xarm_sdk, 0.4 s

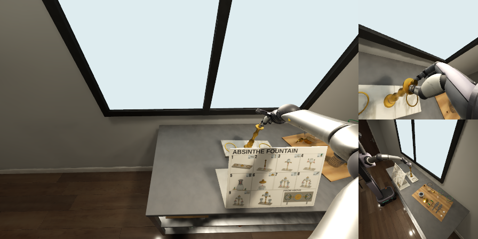R 614 -458 234, 15 13 -98, 79 -61 4, 4, tips 12 27 104, 13 50 104, 6 38 52, -8 36 47. Base. Head 0 41. Camera 137 -4 688, 75 0 -66, 0 -100 0
arm.set_servo_cartesian([613.9, -457.6, 234.0, 177.8, -11.0, 52.5])
arm.set_gripper_position(40)
arm.move_thumb(12.3, 27.4, 103.7)
arm.move_index(13.3, 49.6, 104.4)
arm.move_middle(5.7, 38.1, 52.3)
arm.move_ring(-8.3, 35.9, 47.2)
base.move(0.0, 0.0, 0.0)
head.move(-0.2, 40.9)

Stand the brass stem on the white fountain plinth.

arm.set_servo_cartesian([613.0, -457.6, 225.9, 177.8, -10.9, 52.5])
arm.set_gripper_position(0)
arm.move_thumb(15.8, 51.8, 93.4)
arm.move_index(18.4, 25.7, 92.4)
arm.move_middle(5.7, 38.2, 52.3)
arm.move_ring(-8.3, 35.9, 47.1)
base.move(-0.1, 0.2, 0.0)
